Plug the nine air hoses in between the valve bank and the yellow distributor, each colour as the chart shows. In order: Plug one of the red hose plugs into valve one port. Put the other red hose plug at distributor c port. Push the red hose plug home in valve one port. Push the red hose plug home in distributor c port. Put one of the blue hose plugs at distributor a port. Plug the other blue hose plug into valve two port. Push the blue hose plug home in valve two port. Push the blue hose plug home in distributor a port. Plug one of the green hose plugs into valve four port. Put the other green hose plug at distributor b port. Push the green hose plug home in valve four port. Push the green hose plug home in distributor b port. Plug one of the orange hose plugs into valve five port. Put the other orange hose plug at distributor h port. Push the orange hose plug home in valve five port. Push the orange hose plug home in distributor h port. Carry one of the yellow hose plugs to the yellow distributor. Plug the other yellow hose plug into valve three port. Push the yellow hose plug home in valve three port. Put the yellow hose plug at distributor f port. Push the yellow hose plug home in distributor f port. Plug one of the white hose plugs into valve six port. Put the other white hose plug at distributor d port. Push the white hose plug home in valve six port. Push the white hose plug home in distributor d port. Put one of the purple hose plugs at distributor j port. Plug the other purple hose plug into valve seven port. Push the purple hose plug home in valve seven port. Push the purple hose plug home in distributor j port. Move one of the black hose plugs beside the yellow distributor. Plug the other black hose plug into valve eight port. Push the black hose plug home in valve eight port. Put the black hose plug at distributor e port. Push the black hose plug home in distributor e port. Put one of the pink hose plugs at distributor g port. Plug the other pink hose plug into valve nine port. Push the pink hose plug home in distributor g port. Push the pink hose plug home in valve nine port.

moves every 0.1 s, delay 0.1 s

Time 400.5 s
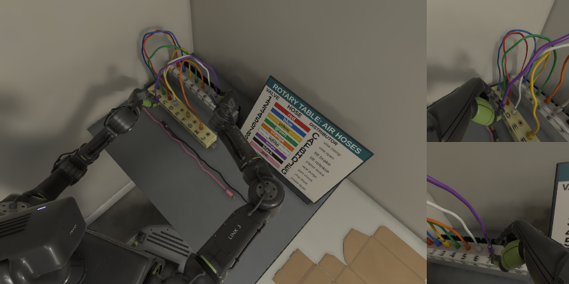C566 R508728392464573557584499554014t515527624i515567625m506544574r490540566l478539560e539681281 L448726386557573537555500417002t515466624i516443626m506455563r490456556l478458550e379735319

R508475459498513501500 L527502464500494500500e529505492
R518483458497506502500 L530503462500494500500e533505490
R527492458497498502500 L531504463500495501500e535504489
R534499459497492503500 L534506466500495501500e535501488
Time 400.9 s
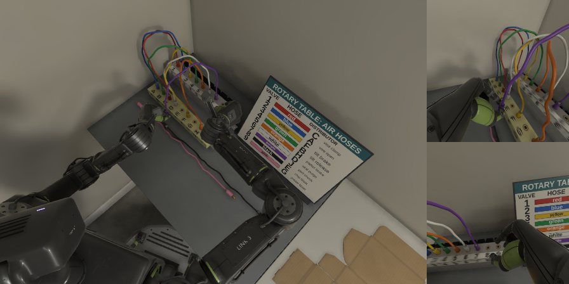C566 R515719374471574560591502542013t515527624i515566625m506544574r490541566l478539560e549676268 L460727371553574542562500422002t515466624i516443626m506455563r490456556l478458550e392737315

R536502460497488503500 L537507470500496500500e536499487
R536503460498487503500 L538508473499496500500e533494492
R535503461498488503500 L537512476499497500500e528487502
R535502462497488503500 L534518490500498500500t503480492i504520491e519482511
